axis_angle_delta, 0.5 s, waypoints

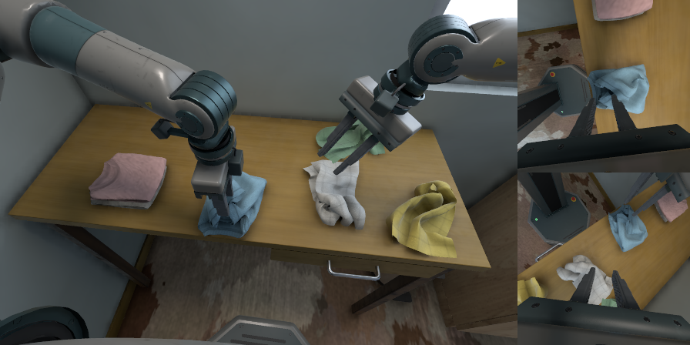R 495 -105 997, 0 34 -94, 70 67 24, 40. L 398 115 939, 2 0 -100, 100 1 2, 38. Base. Head 7 53. Camera 129 8 1414, 60 7 -80, 12 -99 0

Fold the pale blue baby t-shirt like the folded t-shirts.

right position: 0.0 0.0 0.0
left position: 5.6 -0.2 1.0; rotation: -0.06 1.00 -0.02 1.1
base: 0.0 0.0 0.0
head: -0.1 -0.1
